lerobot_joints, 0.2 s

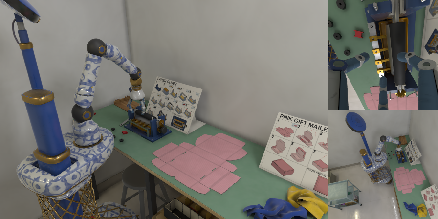R joints 21 17 12 118 -4 44 47, 444 -67 154, 1 1 -100, 59 -81 0, 67, tips 0 -42 147, 36 21 147, -36 21 147. Torso joints 519. Base. Camera -823 -1084 915, 76 49 -43, 52 -85 -6
{"j1.pos": 20.9, "j2.pos": 17.4, "j3.pos": 11.9, "j4.pos": 118.4, "j5.pos": -3.9, "j6.pos": 44.0, "j7.pos": 47.0, "grip.pos": 47, "thumb_x.pos": 0.0, "thumb_y.pos": -41.5, "thumb_z.pos": 147.0, "index_x.pos": 36.2, "index_y.pos": 20.8, "index_z.pos": 146.7, "middle_x.pos": -35.7, "middle_y.pos": 20.7, "middle_z.pos": 146.6, "t1.pos": 518.6, "forward.pos": 0.0, "left.pos": 0.0, "turn_left.pos": 0.0}

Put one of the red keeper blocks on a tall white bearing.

{"j1.pos": 13.9, "j2.pos": 13.7, "j3.pos": 7.6, "j4.pos": 124.8, "j5.pos": -1.7, "j6.pos": 41.1, "j7.pos": 74.0, "grip.pos": 47, "thumb_x.pos": 0.0, "thumb_y.pos": -41.9, "thumb_z.pos": 146.6, "index_x.pos": 35.9, "index_y.pos": 21.0, "index_z.pos": 146.6, "middle_x.pos": -36.1, "middle_y.pos": 21.1, "middle_z.pos": 146.5, "t1.pos": 518.6, "forward.pos": 0.0, "left.pos": 0.0, "turn_left.pos": 0.0}
